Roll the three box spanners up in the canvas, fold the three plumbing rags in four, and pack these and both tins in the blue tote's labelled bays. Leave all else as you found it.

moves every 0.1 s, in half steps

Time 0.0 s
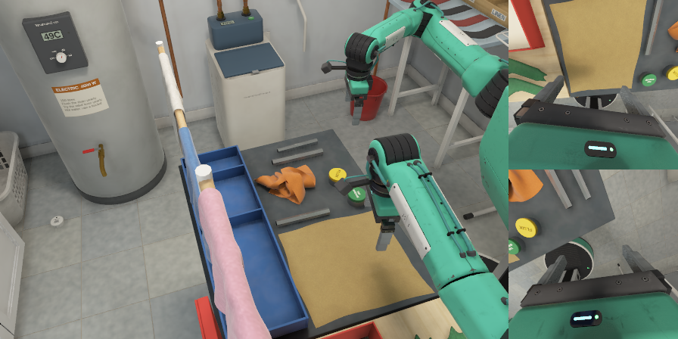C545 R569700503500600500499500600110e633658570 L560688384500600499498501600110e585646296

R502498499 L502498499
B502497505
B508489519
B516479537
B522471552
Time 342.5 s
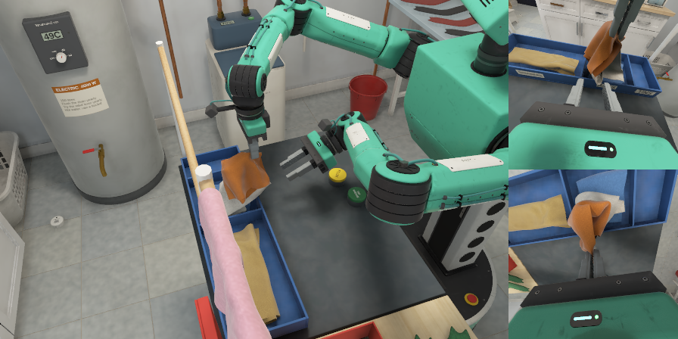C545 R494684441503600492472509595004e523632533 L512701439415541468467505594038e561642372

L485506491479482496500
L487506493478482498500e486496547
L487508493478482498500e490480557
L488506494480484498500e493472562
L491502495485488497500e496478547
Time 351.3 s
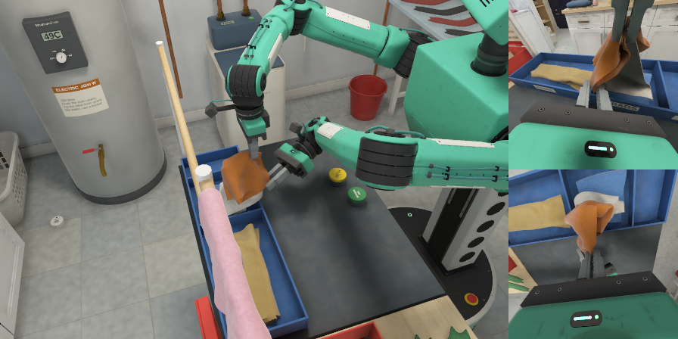C545 R494684441503600491472509595004e523632533 L499705431425533443450529582014e559637386

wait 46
L503498500501500502495
hold
L504498499500500500500
hold
hold
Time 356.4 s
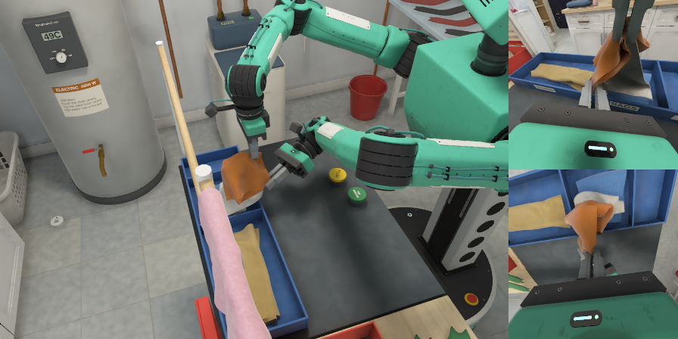C545 R494684441503600491472509595004e523632533 L499705431425533443450528582008e559637386

L502498499500500500495
hold
hold
hold
hold
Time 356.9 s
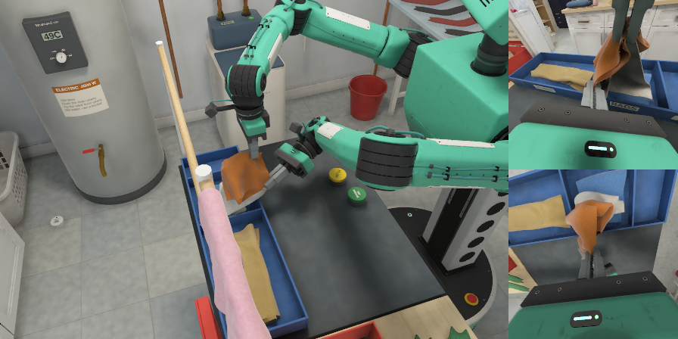C545 R494684441503600491472509595004e523632533 L499705431425533443450528582003e559637386

hold
hold
hold
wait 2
R503500500 L503496497497502500500
R503504503497500500500 L503496497495506497500
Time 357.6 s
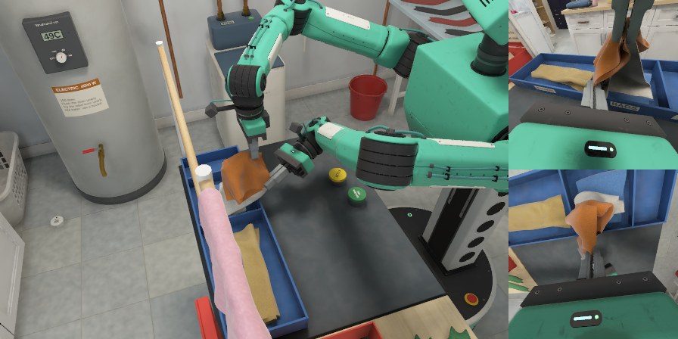C545 R494684441503600491472509595004e523632534 L499704431425533443451530582003e559637386

R502512509493500498500 L503496497490510490500
R503516513490500498500 L504496499484514487500
R503518516490500498500 L504494499482518487500e509476498
R503518516487500497500 L503494497482518487500
R503520516487500497500 L503496497483518485500
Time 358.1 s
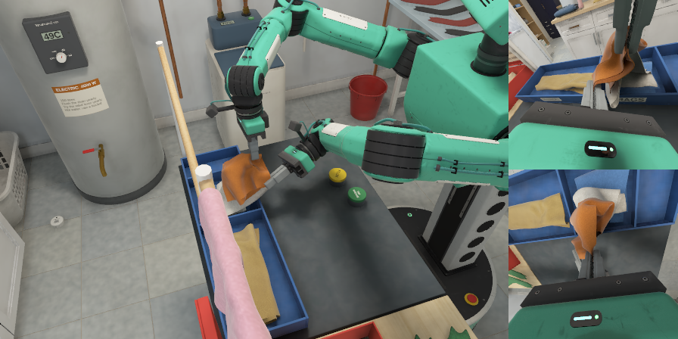C545 R494689445505598482472519594004e522636541 L500704430421534449467547582003e561631385

R501520514489500496500 L504496499483518485500
R503520513489500496500e500518526 L504496499483518485500
R501520514489500496500 L503496500482518487500
R503518516487500497500 L501498502480518485500
R501520514487500497500 L503500503482518484500e509480505
